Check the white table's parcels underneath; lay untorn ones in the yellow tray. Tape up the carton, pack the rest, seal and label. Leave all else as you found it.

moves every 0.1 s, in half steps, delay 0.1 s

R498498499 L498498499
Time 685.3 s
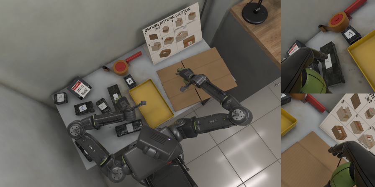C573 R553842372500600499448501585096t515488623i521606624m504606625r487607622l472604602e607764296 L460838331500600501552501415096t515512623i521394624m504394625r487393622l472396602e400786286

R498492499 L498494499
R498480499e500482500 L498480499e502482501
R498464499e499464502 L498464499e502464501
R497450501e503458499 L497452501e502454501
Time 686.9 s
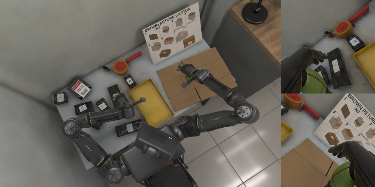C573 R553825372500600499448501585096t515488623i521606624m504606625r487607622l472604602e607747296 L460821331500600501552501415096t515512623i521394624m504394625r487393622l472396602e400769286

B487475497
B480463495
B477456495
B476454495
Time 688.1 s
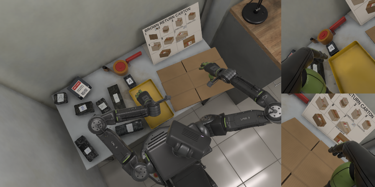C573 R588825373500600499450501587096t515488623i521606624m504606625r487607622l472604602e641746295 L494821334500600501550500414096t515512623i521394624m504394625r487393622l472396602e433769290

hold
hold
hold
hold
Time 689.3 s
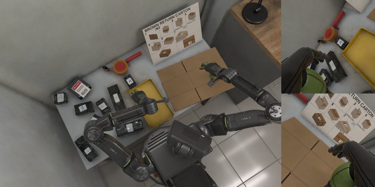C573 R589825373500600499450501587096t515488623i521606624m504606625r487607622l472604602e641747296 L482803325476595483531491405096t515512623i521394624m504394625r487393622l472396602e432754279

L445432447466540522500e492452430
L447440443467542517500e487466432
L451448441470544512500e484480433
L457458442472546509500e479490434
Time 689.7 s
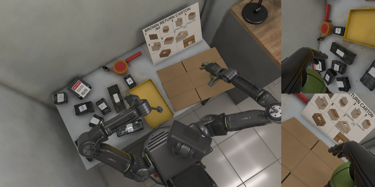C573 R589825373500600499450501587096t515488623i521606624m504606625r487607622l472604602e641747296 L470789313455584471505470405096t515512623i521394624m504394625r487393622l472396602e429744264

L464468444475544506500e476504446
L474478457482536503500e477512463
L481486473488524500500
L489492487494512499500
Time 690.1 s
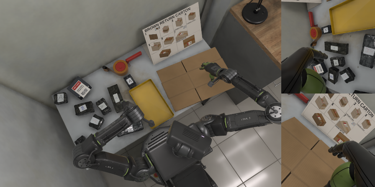C573 R589825373500600499450501587096t515488623i521606624m504606625r487607622l472604602e641747295 L463782302443578474479455413096t515512623i521394624m504394625r487393622l472396602e424745252

hold
hold
hold
hold
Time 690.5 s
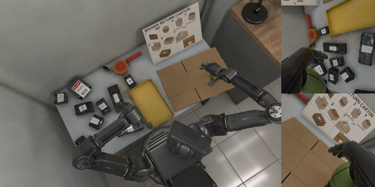C573 R589825373500600499450501587096t515488623i521606624m504606625r487607622l472604602e642747295 L463782301443578474476454415096t515512623i521394624m504394625r487393622l472396602e423746250

hold
L496500500
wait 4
R493500500500496500500
R486506501498490499500
R477512503497486498500e503508530
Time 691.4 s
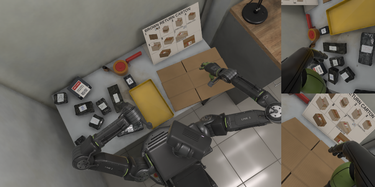C573 R588825373500600499448501586096t515488623i521606624m504606625r487607622l472604602e642748296 L463782301443578474476454415096t515512623i521394624m504394625r487393622l472396602e423746250

R470516503495480497500e502510540
R463520504495472497500e507520548
R454526503496468500500e509532556
R448528502495464501500e508540561
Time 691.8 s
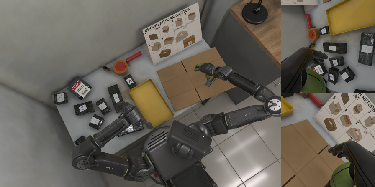C573 R581830374502600496434505575096t515488623i521606624m504606625r487607622l472604602e643751304 L463782301443578474476454415096t515512623i521394624m504394625r487393622l472396602e423746250

R443530499494458503500e508550565
R439532494495456509500e507562567
R435532492496454511500e508572565
R433530488495452516500e505582563
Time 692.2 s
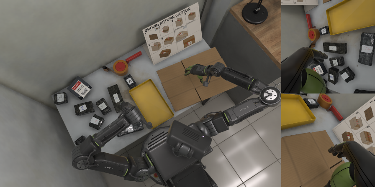C573 R569837373500600491414504550096t515488623i521606624m504606625r487607622l472604602e644762318 L463782301443578474476454415096t515512623i521394624m504394625r487393622l472396602e423746250

R434530486497454521500e502590555
R437528484498456527500e498598547
R442524484501458531500e497608536
R449520484503462534500
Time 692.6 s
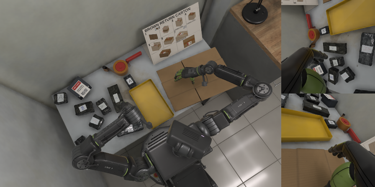C573 R554844370487598487402489517096t515488623i521606624m504606625r487607622l472604602e645781331 L462782301443578474476454415096t515512623i521394624m504394625r487393622l472396602e423746250

R455518485504466540500e495610509
R463516488505472542500e492610498
R475516492508480542500e491608483
R484512495510486543500e491600472
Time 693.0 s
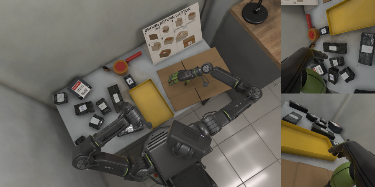C573 R545848367461591484409459494096t515488623i521606624m504606625r487607622l472604602e643806334 L462782301443578474476454415096t515512623i521394624m504394625r487393622l472396602e423746250

R493514496511492541500e489594463
R501514498510496538500e488588458
R509514501511502537500e486578452
R512514503511506532500e487564451
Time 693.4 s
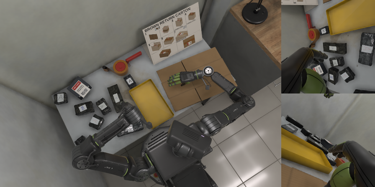C573 R543850367435575488426434485096t515488623i521606624m504606625r487607622l472604602e641827326 L462782301443578474476454415096t515512623i521394624m504394625r487393622l472396602e423746250

R515516502510508527500e488554453
R516514500509508524500e489544459
R516512500508508518500
R514510499505508515500
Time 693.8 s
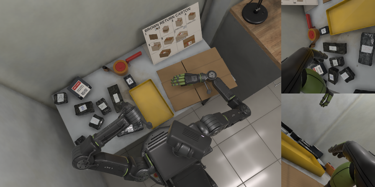C573 R546853367421561498440421484096t515488623i521606624m504606625r487607622l472604602e639839315 L462782301443578474476454415096t515512623i521394624m504394625r487393622l472396602e423746250

R512508500506506510500
R506504501503504506500
hold
R498500499
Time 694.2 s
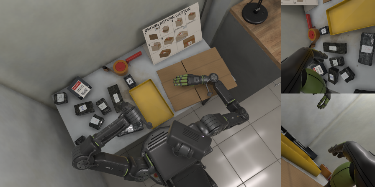C573 R548854368417555503445418484096t515489623i521606624m504606625r487607622l472604602e637844310 L463782301443578474476454415096t515512623i521394624m504394625r487393622l472396602e423746250

hold
hold
Rt500498499 L491518511500506496500t500497501i500503501m500503500r500503500l500502501
L484540528500514488500t500493502m500502500
L473564546501522479500t500498501m500503500r500503500
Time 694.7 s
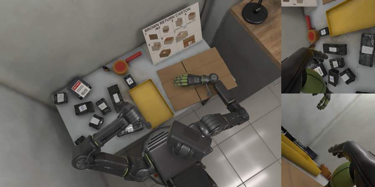C573 R549855368417555503445418484096t514489623i521606624m504606625r487607622l472604602e637844310 L462785303444579476472454416096t515511624i521396625m504395625r488395622l472397603e422747250

L464584560500530472500t500490502i500505501m500504500
Rt501498500 L460596567499534469500t500502499i500501500m500501500e453586500
L459598569500534468500i500499500e462586498
L459598569502534469500e468588502
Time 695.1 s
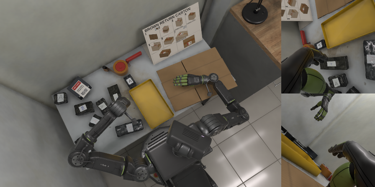C573 R548854368417555503445418484096t515488623i521606624m504606625r487607622l472604602e637844310 L455803317457589487445462425092t515506625i521399626m504398625r488397622l472398603e413763252

Rt501498499 L459600569502534469500t500502500e478582510
L460598572502534469500
L460600572502534469500
Rt501498499 L460600572502534469500
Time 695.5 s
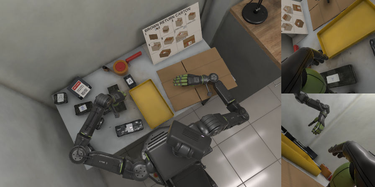C573 R548855368417556503445418484096t515488623i521606624m504606625r487607622l472604602e637844310 L447826333477597495421478443096t515509624i521397625m504397625r488397622l472398603e408781255

L462598568502534469500
Rt501499499 L466592557503528476500
Rt502500500 L476582541503520483500e522548550
Rt503502501 L487560522503512490500
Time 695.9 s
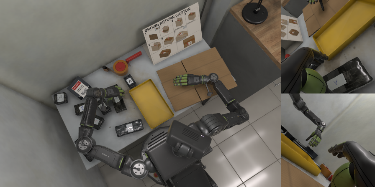C573 R548855368417556503445418484096t515488622i521606624m504606625r487607622l472604602e637844310 L440847347497600499408497462096t515509624i521397625m504397625r488397622l472398603e411797266

Rt503502501 L496536507
Rt501503501 L500514500
Rt500503501 L499502497500500500500
Rt498499500
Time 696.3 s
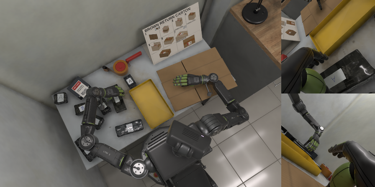C573 R548855368417555503445418484096t517491623i521606624m504606625r487607622l472604602e637844310 L439854349500600500406500465096t515509624i521397625m504397625r488397622l472398603e413802270

Rt498497500
Rt498496499
hold
Rt499497499
L502496497
Rt499497499
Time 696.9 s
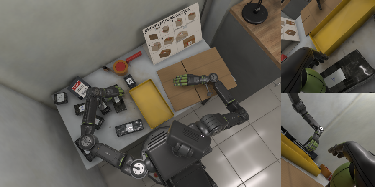C573 R548855368417555503445418484096t515489623i521606624m504606625r487607622l472604602e637845310 L439854349500600500406500465096t515509624i521397625m504397625r488397622l472398603e413802270

hold
Rt499497499
hold
Rt500496498 L501506498
L506522497
L509538496
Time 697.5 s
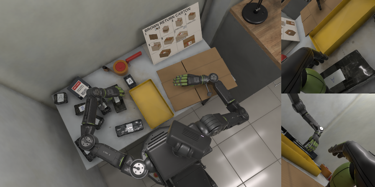C573 R548855368417555503445418484096t515489623i521606624m504606625r487607622l472604602e637845310 L440855349500600500406500465096t515509624i521397625m504397625r488397622l472398603e413803270

Rt500497499 L506546497
Rt500498500 L504546498
Rt500499500 L501542498
Rt500501500 L501530498
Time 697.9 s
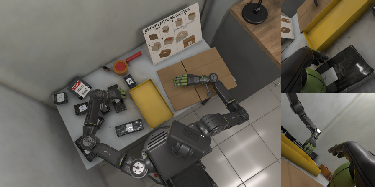C573 R548855368417555503445418484096t515489623i521606624m504606625r487607622l472604602e637845310 L441865348500600499406500465096t515509624i521397625m504397625r488397622l472398603e413807270

Rt500502500 L501512498
hold
Rt500499501 Lt500499500
Rt500498500
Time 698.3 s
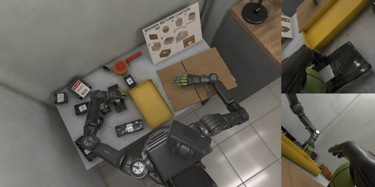C573 R548855368417555503445418484096t515491623i521606624m504606625r487607622l472604602e637845310 L441867348501600500406501465096t515510624i521397625m504398625r488397622l472398603e414809270

Rt500498500 Li500503500m500506500r500505500l500501501
hold
Rt500498500 Li500504500r500505500
Rt500497499 Li500504500m500507501r500505500l500503501
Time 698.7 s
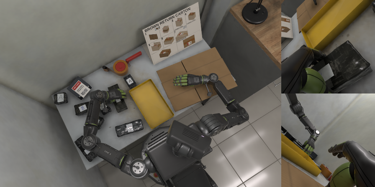C573 R548855368417555503445418484096t515490623i521606624m504606625r487607622l472604602e637845310 L441867349501600500406501465094t515510624i521401625m504400624r488401622l472398604e414810270

Li500505500r500505500l500504502
Li500504500r500505500l500502501
Rt500497499 Li500504500m500506501r500505500l500499500
Li500504500r500505500l500501500
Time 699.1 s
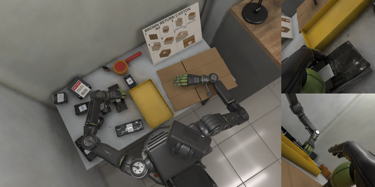C573 R548855368417555503445418484096t515489623i521606624m504606625r487607622l472604602e637845310 L441867349501600501406501465090t515509624i521406626m504402625r488407622l472402605e414810270

Rt500496499 Li500504500m500506501r500505500l501502501
Li500504500m500501500r500505500
Li500504500r500505500l500505502
Rt501496499 Li500504500r500505500l500503501
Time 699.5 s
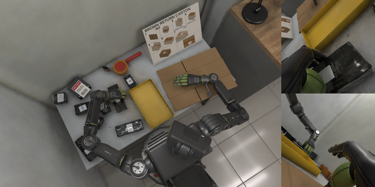C573 R548855368417555503445418484096t515489623i521606624m504606625r487607622l472604602e637844310 L441867349501600501406501466087t515509624i521411625m504403625r488413622l472403606e414810270

Li500505500r500499500l500502501
Lr500499500l500508502
Li500505500l500511502
Lt500495501i500502500m500502500l500506501
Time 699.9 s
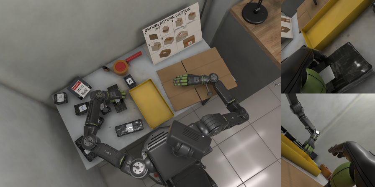C573 R548854368417555503445418484096t515488623i521606624m504606625r487607622l472604602e637844310 L441867349501600500406501465087t515509624i521412625m504402625r488413622l472411609e414810270

Rt501496498 Lt500480503i500509500m500506501r500502500l500498500
Lt501466502i500516499m500510500r500504500
Rt501495498 L498500496t501462500i500521498m500513500r500505500
L498486496i499523498m500510500r500507500l500502501e498484503
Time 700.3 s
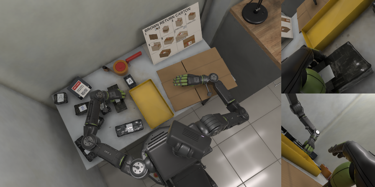C573 R548855368417555503445418484096t515488623i521606624m504606625r487607622l472604602e637844310 L441867348501600500406501465075t515500625i521412625m504409625r487413622l472411609e414810270

L499466497t501466497i499527497m500506500l501504501
L500438500
L503422499502500497500l501502501
L508422502506500485500t499467498r501507499l501502500
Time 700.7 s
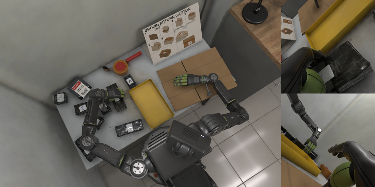C573 R548854368417555503445418484096t516488623i521606624m504606625r487607622l472604602e637844310 L441859348500600500406500465072t517499625i520412625m504412625r487414622l472413610e413805270

Rt500496498 L513430505511500474500
L517440507513500461500e496510486
L521446508518500455500e497520489
Rt500495498 L523448509520500451500t498466498r501508500l500503501e500530488
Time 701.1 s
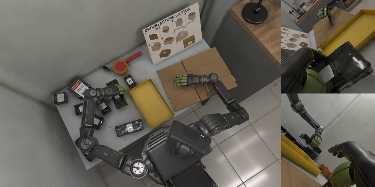C573 R548855368417555503445418484096t515488623i521606624m504606625r487607622l472604602e637844310 L445844350523597509409525467072t516499625i520413625m504412625r487414622l472413609e412804267

Rt500494498 L524448510520498451500e502536492
Rt500493497 L524452510518498450500e508546498
L521458508517500456500e513552501
L516468505514500469500e515548502
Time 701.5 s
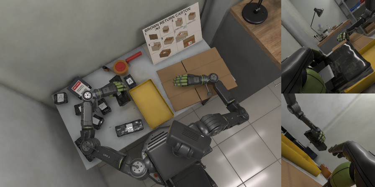C573 R548854368417555503445418484096t515487623i521606624m504606625r487607622l472604602e637844310 L452833353556580522425560473072t516499625i520413625m504412625r488414622l472413610e413812266

L511478504507500481500e513534501
L506490501503500490500
Rt500495498
hold
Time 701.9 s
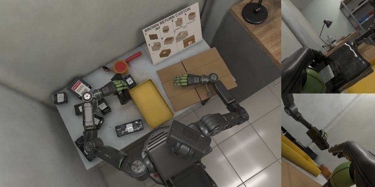C573 R548854368417555503445418484096t515487622i521606624m504606625r487607622l472604602e637844310 L454829354566571526433571476072t516499625i520413625m504412625r488414622l472413610e415820266

Lt497466498i500526497l501502500
Rt500496498
hold
hold
Rt500496498 L501498498
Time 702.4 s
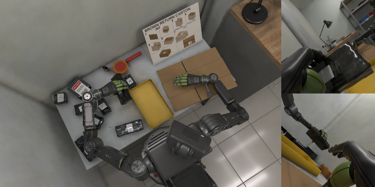C573 R548855368417555503445418484096t515488622i521606624m504606625r487607622l472604602e637844310 L454829354566571526433571476072t515499625i521413625m504412625r488414622l472413609e415820266

hold
Rt500496498
hold
L501496498
L510500494496500507500
L521504492493498517500
L537512485488494528500
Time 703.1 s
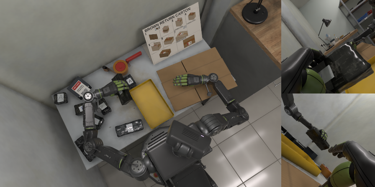C573 R548855368417555503445418484096t515488622i521606624m504606625r487607622l472604602e637844310 L455830353563574524431568474072t515499625i521413625m504412625r488414622l472413609e415820266

Rt501496498 L552516479482494538500
L561520476479494543500
L563520477480492546500e490446508
L564522478479492548500e497438521
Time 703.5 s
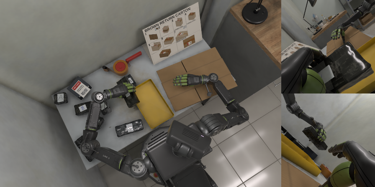C573 R548855368417555503445418484096t515487622i521606624m504606625r487607622l472604602e637844310 L466835349538591515416540463072t515499625i521413625m504412625r488414622l472413609e412813264

Rt501496499 L565522476477494547500e506438536
L565524476477494547500e520438553
L564526478478492545500
L558530481482492543500
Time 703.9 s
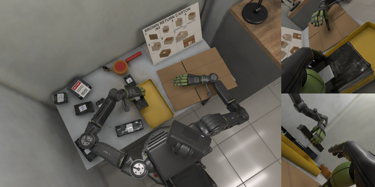C573 R548854368417555503445418484096t515487622i521606624m504606625r487607622l472604602e637844310 L479842344502600499411501455072t515499625i521413625m504412625r488414622l472413609e413800272

Rt501497498 L550536483482494538500t499467498r500507499l499503501
L534548485487496525500
L518562492495498513500
Rt500495498 L506564494e512520514
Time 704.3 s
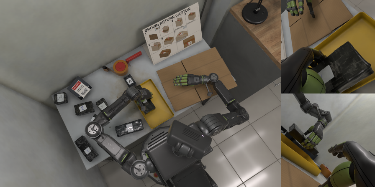C573 R548855368417555503445418484096t515488622i521606624m504606625r487607622l472604602e637844310 L488852341478597487416475452072t515499625i521413625m504412625r487414622l472413610e422793285

L502554497e506522506
L499536497
L498522499
L498510499
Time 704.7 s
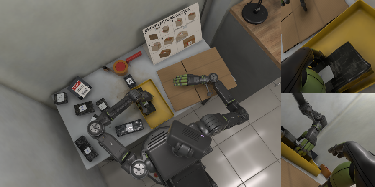C573 R548855368417555503445418484096t515487622i521606624m504606625r487607622l472604602e637844310 L489862340478597487416474452072t515500625i521414625m504413625r487414622l472414610e423798286

L497510498500500500500i500524497m501503500r500507500l501502500
hold
hold
Rt501496499 Lt499479501i500514499m500501500r500504500l500501500
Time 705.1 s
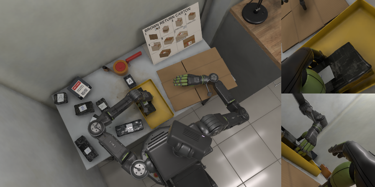C573 R548855368417555503445418484096t515487621i521606624m504606625r487607622l472604602e637844310 L489863340476596486417472452072t515501624i521414626m505413625r487415622l472414609e424798287

Lt500496500i500502500r500501500l499500500
Lt500502500i500498500m500498500r500498500l500501501
Lt500504500i500496500m500496500r500496500l499494499
Rt501496498 Lt500506500i500489500m500488500r500489500l500490497
Rt501497498 Lt500509499i500488500m500487500r500485500l500486495
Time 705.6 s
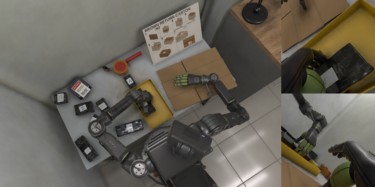C573 R549854368417555503445418484096t515487622i521606624m504606625r487607622l472604602e637844310 L489863341476596487417473452080t515505624i521410626m504410625r487412622l472411609e424798287

Lt500508498
Lt500508497i500494499m500493500
Rt501496499 L498498496t501506498i500496499m499493500
L499482497m499493500
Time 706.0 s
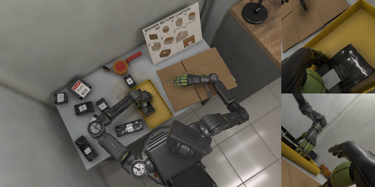C573 R548855368417555503445418484096t515487621i521606624m504606625r487607622l472604602e637844310 L488863340477597487416474452096t515514622i521399625m504402625r487398622l472401605e424798286

L498460499t500497501i500500501
Rt501497499 L497436498500502500500t500492503m500500499
Rt501498499 L493432489499512497500m500502500
L486448476498526496500i500501500
